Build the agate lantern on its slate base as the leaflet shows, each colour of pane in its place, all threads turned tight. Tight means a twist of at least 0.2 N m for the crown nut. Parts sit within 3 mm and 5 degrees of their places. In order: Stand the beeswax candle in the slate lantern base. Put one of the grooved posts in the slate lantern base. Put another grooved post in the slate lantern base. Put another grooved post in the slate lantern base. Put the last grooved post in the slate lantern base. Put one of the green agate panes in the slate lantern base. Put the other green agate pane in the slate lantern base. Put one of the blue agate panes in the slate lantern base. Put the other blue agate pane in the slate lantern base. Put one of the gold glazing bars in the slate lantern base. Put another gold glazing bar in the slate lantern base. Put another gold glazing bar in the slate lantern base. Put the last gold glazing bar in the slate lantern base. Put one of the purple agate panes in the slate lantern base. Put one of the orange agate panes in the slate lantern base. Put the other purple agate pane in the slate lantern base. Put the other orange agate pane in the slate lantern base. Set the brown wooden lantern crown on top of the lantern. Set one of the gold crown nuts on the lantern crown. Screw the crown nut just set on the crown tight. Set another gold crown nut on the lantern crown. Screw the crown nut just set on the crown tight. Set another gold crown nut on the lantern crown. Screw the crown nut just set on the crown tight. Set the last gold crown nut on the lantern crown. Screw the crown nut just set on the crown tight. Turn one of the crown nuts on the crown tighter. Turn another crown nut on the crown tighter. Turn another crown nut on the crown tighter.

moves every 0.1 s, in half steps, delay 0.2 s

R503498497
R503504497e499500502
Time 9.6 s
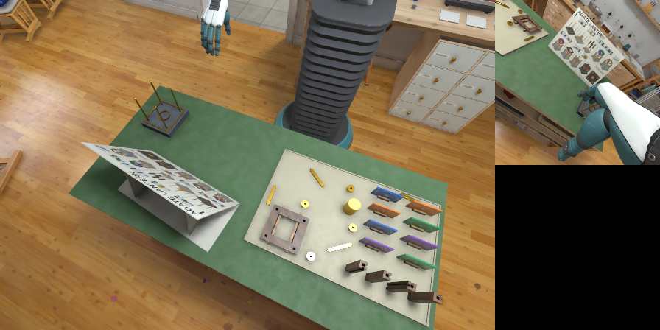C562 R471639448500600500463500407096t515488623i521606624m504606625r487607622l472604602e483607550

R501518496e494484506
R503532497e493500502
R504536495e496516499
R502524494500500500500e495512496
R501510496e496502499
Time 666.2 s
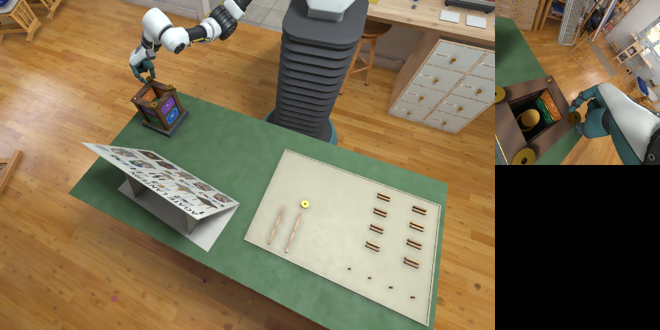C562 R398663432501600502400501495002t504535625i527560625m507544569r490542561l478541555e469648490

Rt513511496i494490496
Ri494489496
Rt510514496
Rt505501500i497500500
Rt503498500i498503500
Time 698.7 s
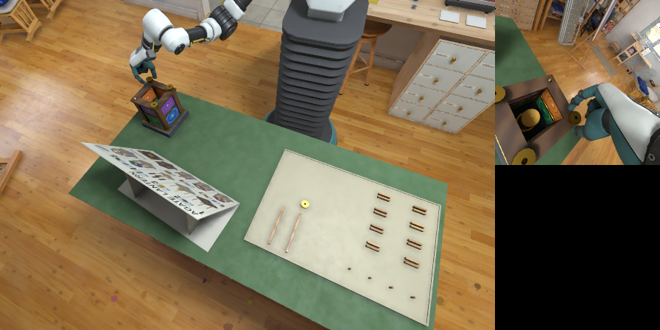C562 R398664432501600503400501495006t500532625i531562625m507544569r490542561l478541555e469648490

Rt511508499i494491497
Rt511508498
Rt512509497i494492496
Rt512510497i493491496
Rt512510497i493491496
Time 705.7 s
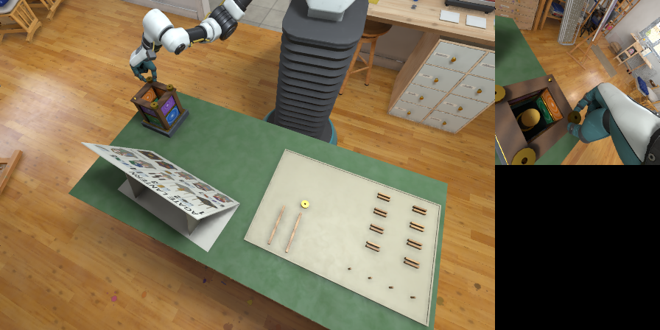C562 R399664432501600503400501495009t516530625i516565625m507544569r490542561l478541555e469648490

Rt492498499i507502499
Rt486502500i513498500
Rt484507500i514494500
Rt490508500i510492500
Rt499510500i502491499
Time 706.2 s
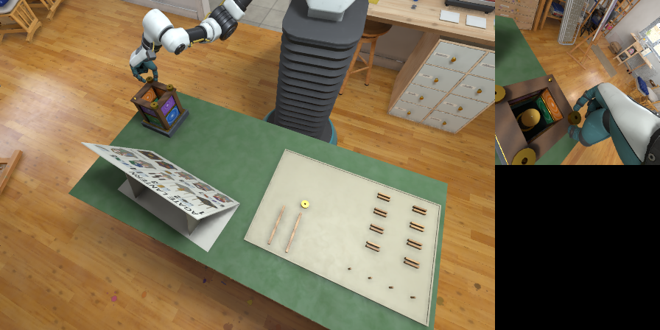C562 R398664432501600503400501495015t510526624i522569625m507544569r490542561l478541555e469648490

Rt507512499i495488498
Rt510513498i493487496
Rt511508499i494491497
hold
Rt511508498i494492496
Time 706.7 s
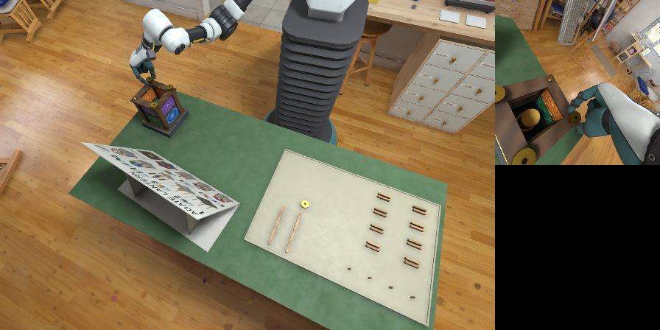C562 R399664432501600503400501495001t503536625i529559625m507544569r490542561l478541555e469648490

Rt512509497i494491496
Rt512510497i493491496
Rt513511496i494490496
Rt512512496i494489496
Rt511513496
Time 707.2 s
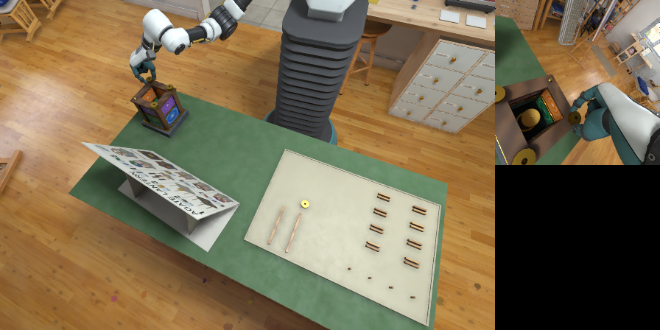C562 R398664432501600502400501495006t507532625i523562625m507544569r490542561l478541555e469648490

Rt509514496
Rt503500500i498501500
Rt502496499i498505500
Rt500496499
Rt495497500i504503500
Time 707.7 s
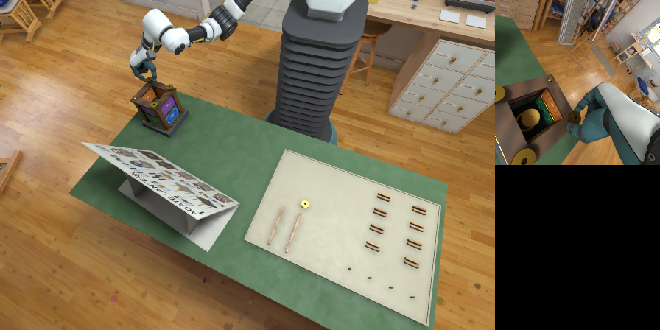C562 R398664432501600503400501495009t517530625i516565625m507544569r490542561l478541555e469648490

Rt489501500i511499500
Rt484505500i515495500
Rt486508500i513493500
Rt495509500i505492499
Rt504511499i497489498
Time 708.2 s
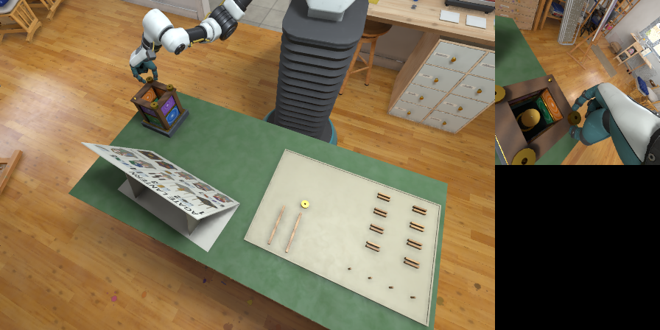C562 R398664432501600503400501495013t507528625i525567625m507544569r490542561l478541555e469648490

Rt510513498i493487496
Rt511508499i494490497
Rt511508499i495491497
Ri495491497
Rt511508498i494491497
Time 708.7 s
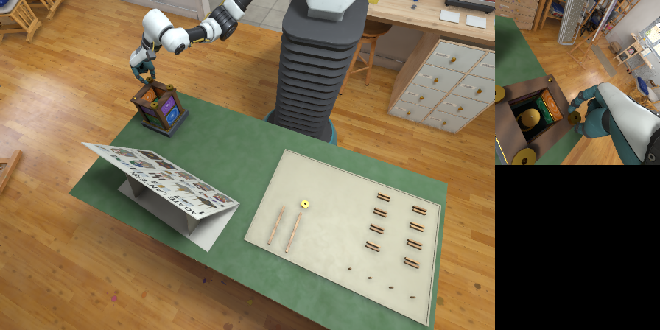C562 R398664432501600503400501495001t503535625i528559625m507544569r490542561l478541555e469648490

Rt512509497i493491496
Rt513510496i493491496
Rt513511496i494490496
Rt512513496i495489496
hold
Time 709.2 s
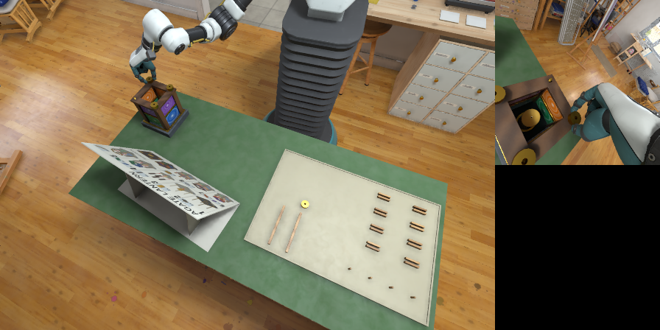C562 R398664431501600502400501495007t508531625i522563625m507544569r490542561l478541555e469648490

Rt504500500i497501500
Rt502498500i498503500
Rt501496500i499505500
Rt498497500i502503500
Rt491499500i508501500
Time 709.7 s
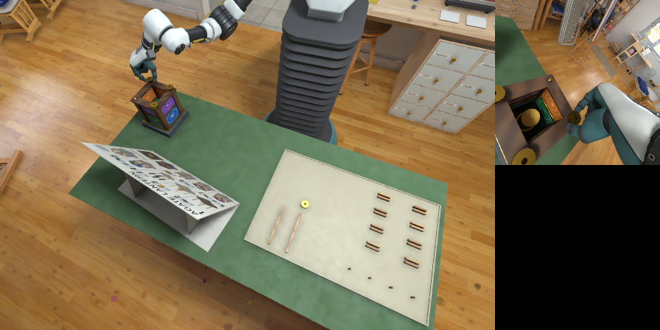C562 R398664432501600503400501495011t517529625i515566625m507544569r490542561l478541555e469648490

Rt485503500i513496500
Rt484507500i514493500
Rt491508499i508492499
Rt501511499i500491499
Rt509513498i495488497
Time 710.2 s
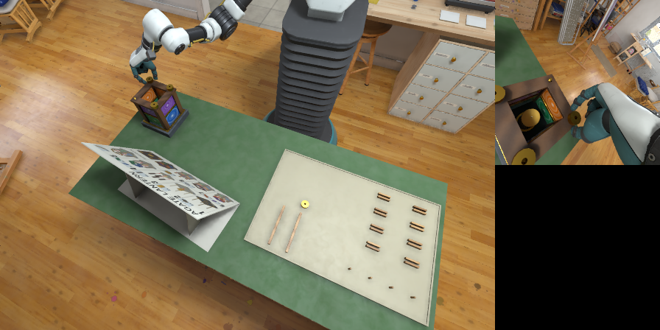C562 R398664432501600503400501495011t503529625i528566625m507544569r490542561l478541555e469648490

Rt510512498i493488496
Rt511508499i495491497
Ri494491497
Rt512508498
Rt513508497i494491496
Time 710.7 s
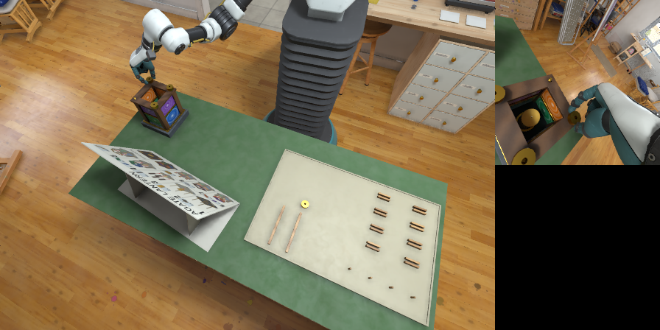C562 R399664432501600502400501495001t503536625i528559625m507544569r490542561l478541555e469648490

Rt513509497i493491496
Rt513511497i493490496
Rt512512496i494489496
Rt510514496
hold
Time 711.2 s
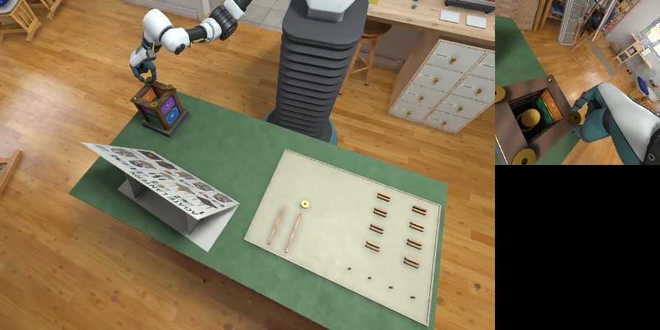C562 R398664432501600502400501495008t510531625i521563625m507544569r490542561l478541555e469648490

Rt503499500i498502500
Rt502496500i498505500
Rt500496500i499505500
Rt494498499i505502499
Rt487502500i512498500
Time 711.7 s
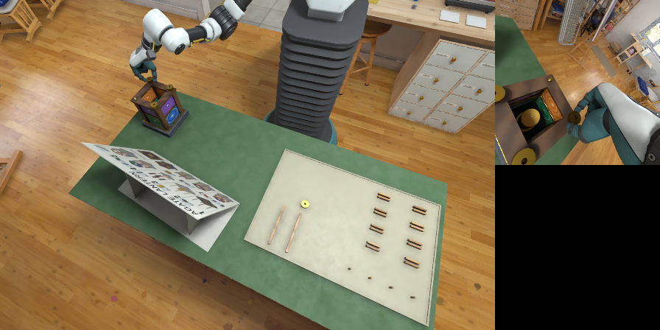C562 R398664432501600503400501495012t517529625i515566625m507544569r490542561l478541555e469648490

Rt484506500i515494500
Rt488508500i511493500
Rt497509499i504492499
Rt505512499i496489498
Rt510513498i493487497
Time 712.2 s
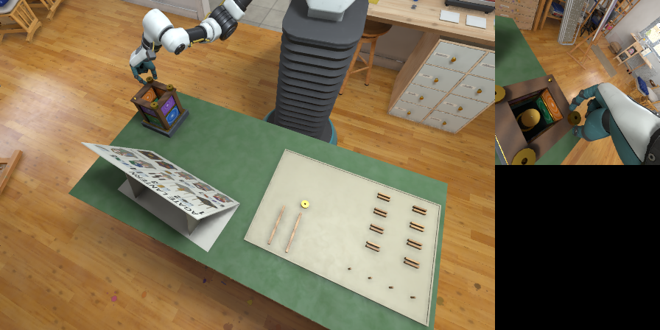C562 R398664432501600503400501495008t502531625i530564625m507544569r490542561l478541555e469648490

Rt511508499i494491497
Rt511508499
Rt511508498i495491496
Rt512509497i494491496
Rt512509497i493491496
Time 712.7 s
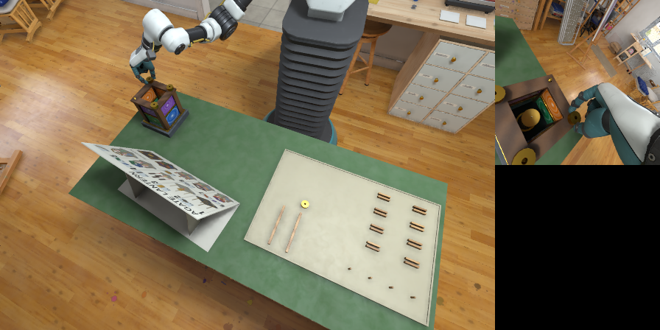C562 R398664432501600502400501495002t504535625i528560625m507544569r490542561l478541555e469648490

Rt513510496i493491496
Rt512512496i494489496
Rt511513496i496488496
Rt509514496
R504496501t504500500i498501500
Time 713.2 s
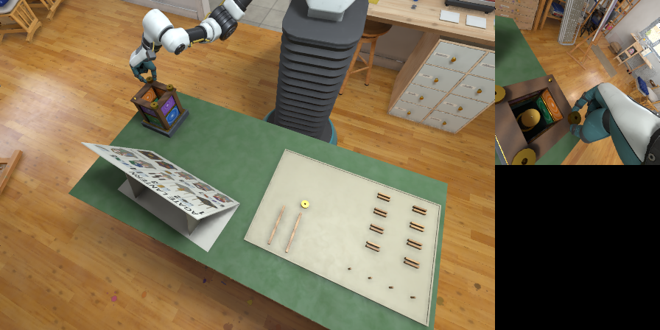C562 R398664432501600503400501495008t512530625i519564625m507544569r490542561l478541555e469648490

Rt502497500i498504500
Rt501496500i499505500
Rt496497500i502503500
Rt489500500i509500500
Rt484504500i514495500
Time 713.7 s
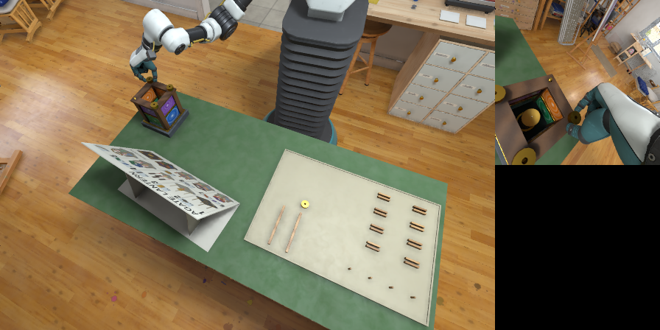C562 R399664432501600503400501495013t518528625i515568625m507544569r490542561l478541555e469648490

Rt486507500i514493500
Rt493508499i507492499
Rt503511499i499490498
Rt509513498i494488497
Rt512509499i494490497
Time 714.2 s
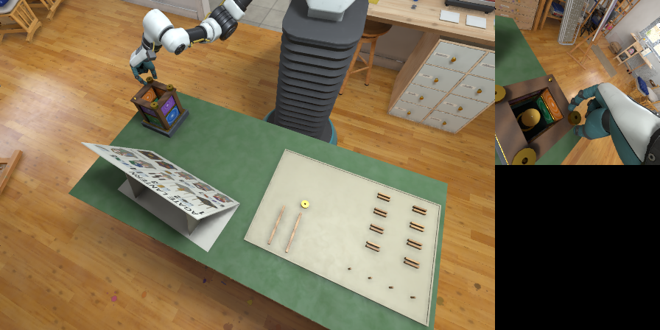C562 R399664432501600503400501495006t500532625i531563625m507544569r490542561l478541555e469648490

Ri494491497
Ri494491497
Rt511508498i494491497
Rt512509497i494491496
Rt513510497i494491496
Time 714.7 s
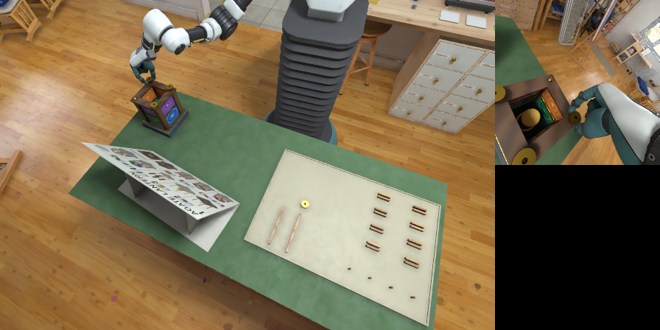C562 R399664432501600502400501495002t504535625i527560625m507544569r490542561l478541555e469648490

Rt512511496i493490496
Rt511512496i494489496
Rt510513496
Rt505513496
Rt503508498i500492498
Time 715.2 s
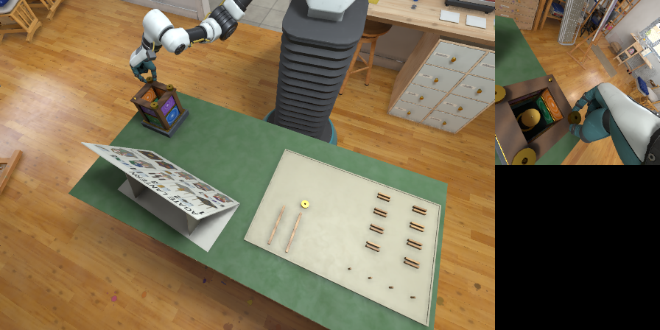C562 R399664432501600502400501495009t512530625i518564625m507544569r490542561l478541555e469648490

Rt502500499i499501499
Rt503496500i499505500
Rt502496500
Rt500497500
hold
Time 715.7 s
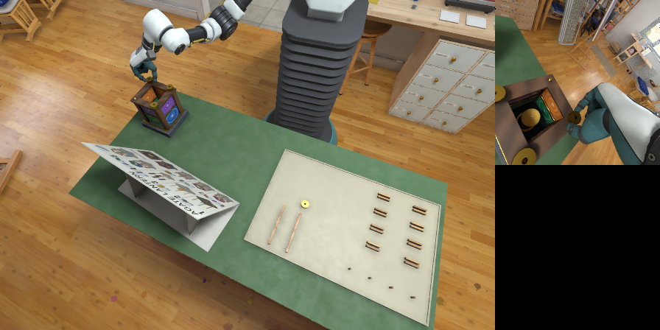C562 R399664432501600503400501495011t517529625i515567625m507544569r490542561l478541555e469648490

Rt498499500
Rt500501500
Rt498499500i500499500m500500502r500500502l500499501
Rm499501503l501498503
Rt498502500m499500505r500498504l501498504
Rt499506500i500495500
hold
Rt500505500i500495500m500500501
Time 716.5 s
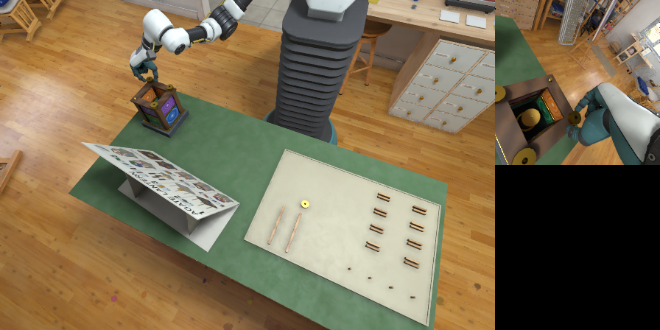C562 R399664432501600503400501495016t515526625i515569625m506544572r490542564l479539558e469648490

Rt500502499i500499499
Rt500506498i501494498m500500499r500500499l500500499
Rt501510497i502490497m500500497r500500497l501500497
Rt501512496i502489497
Rt501512497m500500497r500500497
R502496501m500500497r500500497l501500497
Rm500500497
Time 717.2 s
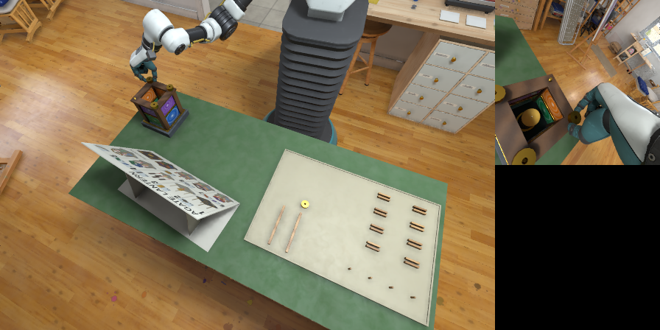C562 R399664432501600503400501495009t515530624i516565625m506544572r490540563l479539557e469648490

Rm500500497r500500497
Rm500500497r500501497l500500498
hold
Rm500500497r500501498l500501498
hold
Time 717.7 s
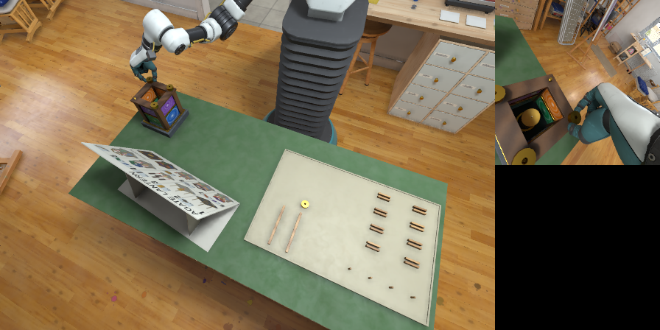C562 R399664432501600503400501495009t515530624i516565625m506544568r490540560l479539554e469648490

Rm500500497r500501498
hold
Rm500501498l500501499
hold
Rr499501499
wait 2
Rt501510497m500500501r500500501l500500501
Rt500499500i500501500m500500502r500499502
Rt499495500i500505500m500500503l500499502
Rt495496500i504504500r500499502l501499502
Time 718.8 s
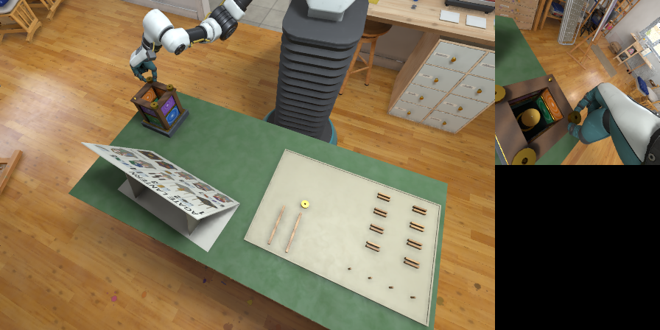C562 R399664432501600503400501495010t515530624i516565625m506545563r490542557l478541552e469648490

Rt490500500i510501500m500500502r500500502l501499502
Rt486505500i514495500m500500502r500500502l501500502
Rt487508500i512493500r500500502
Rt495509500i505492500m500500502
Rt504511499i498490498l500500501
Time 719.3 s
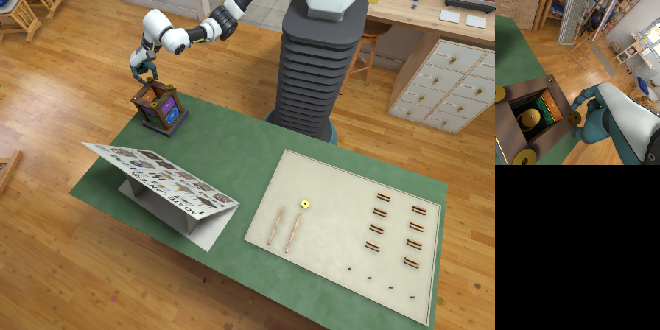C562 R398664431501600502400501495012t503529625i528566625m506545567r490541560l479540555e469648490

Rt510513499i493487497r500500501
Rt512508499i494491497
hold
Rt511507499i495492497m500500501
Rt511508498i494492496l501500501
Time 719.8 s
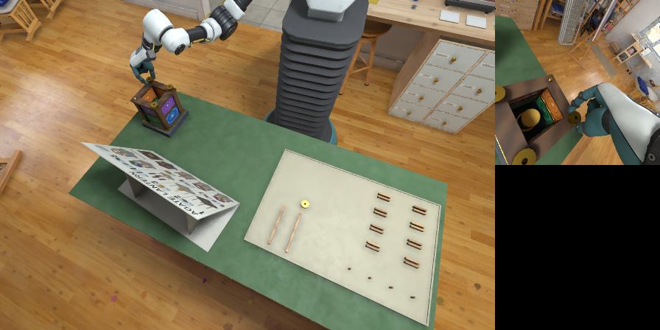C562 R398664432501600503400501495001t502536625i528559625m506545568r490541561l478540556e469648490

Rt512509497i494492496r500500501
Rt513510497i494491496
Rt513511496i494490496
Rt512512496i494490496
Rt510513496
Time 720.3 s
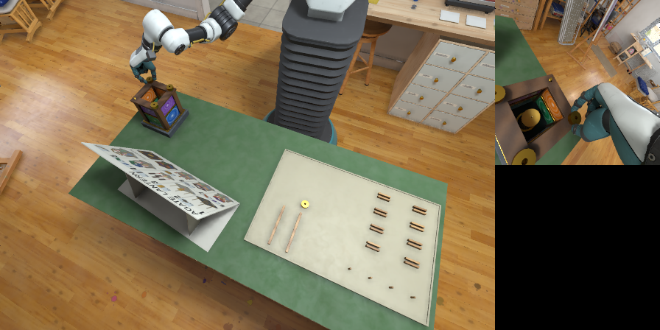C562 R398664432501600503400501495007t508532625i522563625m506545569r490541562l479540557e469648490

Rt505500499i497501500
Rt503498499i499503500
Rt501496499i499505500
Rt498497500i501504500
Rt491499500i507501500
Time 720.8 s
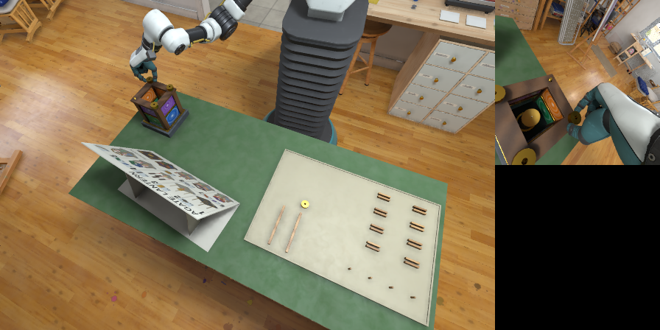C562 R398664432501600503400501495012t517528624i515566625m506545569r490541562l479540557e469648490

Rt485503500i513497500
Rt484507500i514493500
Rt490508500i509492500
Rt500510500i501490499
Rt508513499i495488497
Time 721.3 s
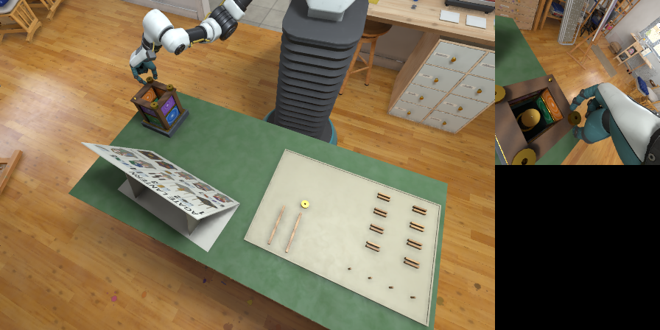C562 R398664432501600503400501495010t501530624i529565625m506545569r490541562l479540557e469648490

Rt511513498i493488496
Rt511508499i495492497
Rt511507499i495492497
Rt512507499i495492497
Rt512508498i493492497
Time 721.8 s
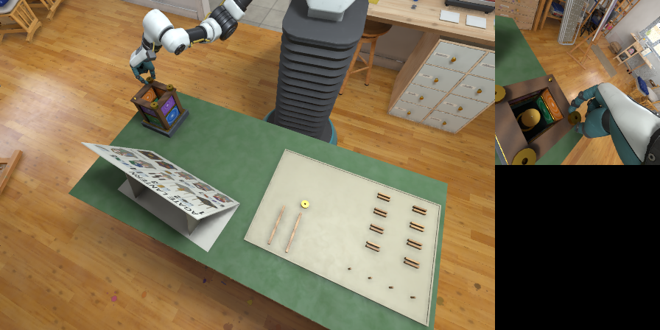C562 R398664432501600503400501495001t502536624i528559625m506545569r490541562l479540557e469648490

Rt513509497i493492496
Rt513510496i493491496
Rt513512496i495490496
Ri496489496
hold
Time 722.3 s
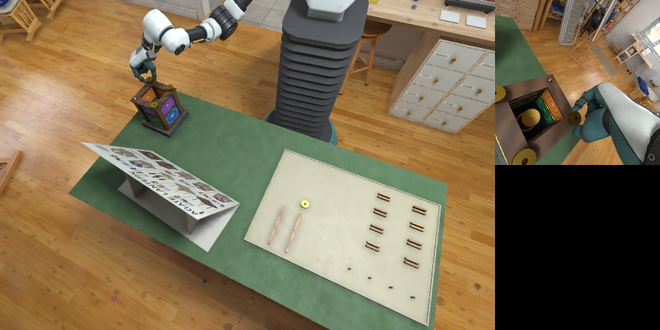C562 R398664432501600503400501495008t510531625i520564625m506545569r490541562l479540557e469648490

Rt504499500i498502500
Rt502496499i499505500
Rt501496499
Rt494497500i505503500
Rt487501500i511499500
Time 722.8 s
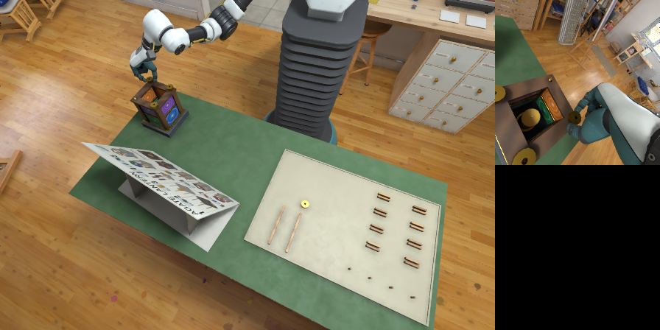C562 R398664432501600503400501495013t517528624i515567625m506545569r490541562l479540557e469648490

Rt484506500i515494500
Rt488509500i512492500
Rt496509500i504491499
Rt505511499i497489498
Rt510513499i493488497
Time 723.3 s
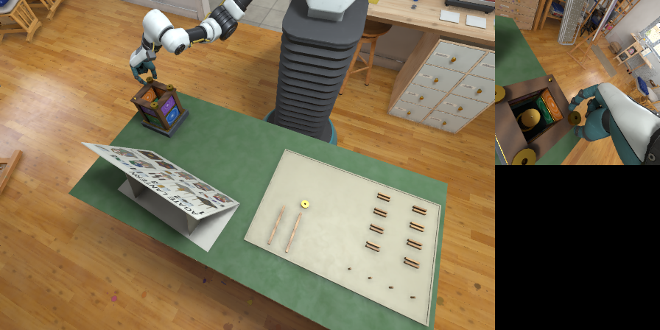C562 R398664432501600503400501495007t500532625i531563625m506545569r490541562l479540557e469648490

Rt511508500i494491498
Rt511507499
Ri495492497
Rt511508498i494492496
Rt512508498i494492496
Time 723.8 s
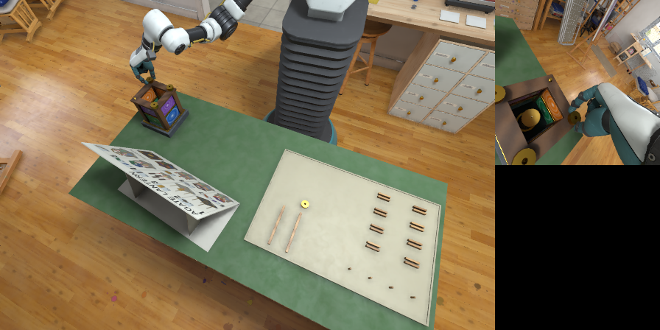C562 R398664432501600502400501495002t503535625i528559625m506545569r490541562l479540557e469648490

Rt513509497i494492496
Ri495491496
Rt512511496i495490496
Ri496489496
Rt505499500i497502500
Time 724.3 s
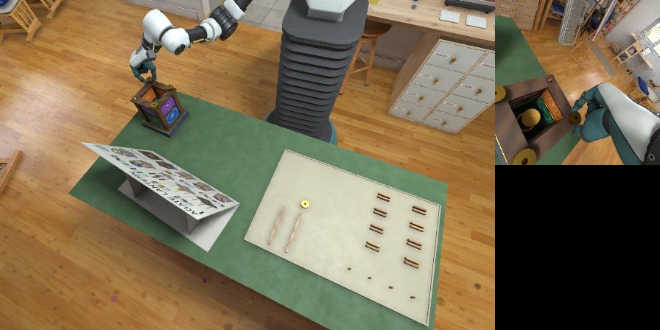C562 R398664431501600503400501495007t509532625i521563625m506545569r490541562l479540557e469648490

Rt503496500i498505500
Rt502495500i500506500
Rt498497500i503503500
Rt492500500i509500500
Rt487505500i512495500
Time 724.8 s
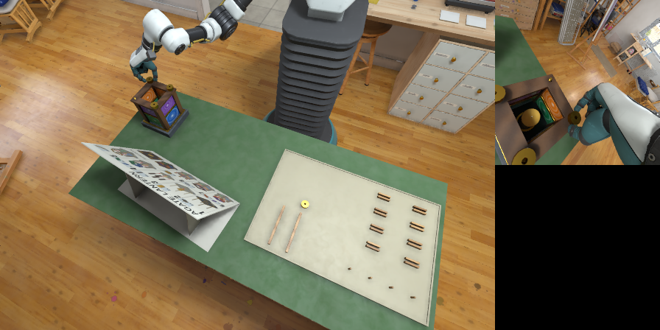C562 R398664432501600503400501495015t513527625i517569625m506545569r490541562l479540557e469648490

Rt488508500i512493500
Rt494509500i506492500
Rt503510499i499490498
Rt509512499i494488497
Rt510512498i493488496
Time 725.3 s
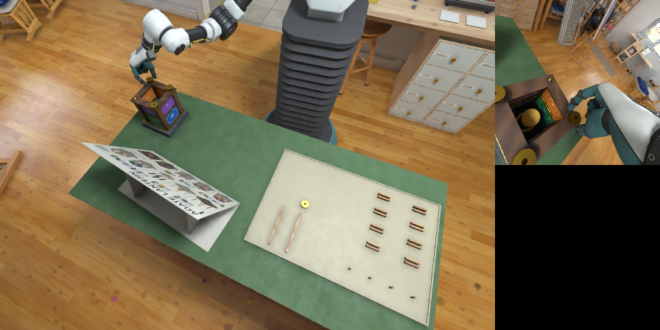C562 R398664432501600503400501495004t500534625i531561625m506545569r490541562l479540557e469648490

Rt510507500i494492498
Rt510507499
Ri495493497
Rt511507499
R503496503500500500500
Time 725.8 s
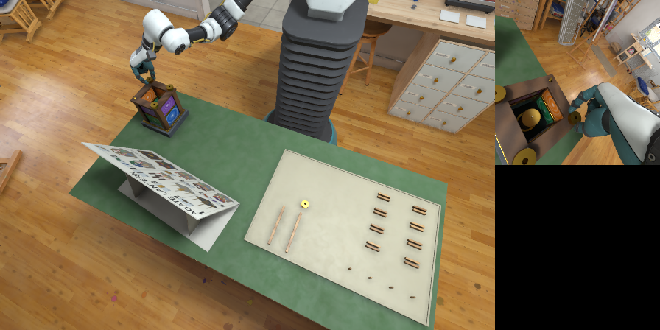C562 R399664431501600502400501495001t502536625i527559625m506545569r490541562l479540557e469648490

R503496503i496492497
Rt511508498
hold
hold
Rt500497500i501503500
